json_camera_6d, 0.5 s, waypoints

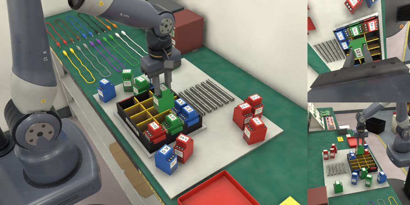R 28 -44 925, 7 75 66, -85 39 -36, 27. Base. Camera 756, -7 -76 -65
{"arm": {"position": [0.028, -0.044, 0.925], "rotation": [0.526, 0.530, -0.665, -0.847, 0.394, -0.356], "gripper": 0.027}, "base": [0.000, 0.000, 0.000]}

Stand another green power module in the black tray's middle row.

{"arm": {"position": [0.032, -0.003, 0.962], "rotation": [0.526, 0.530, -0.665, -0.847, 0.394, -0.356], "gripper": 0.000}, "base": [0.001, 0.000, 0.000]}
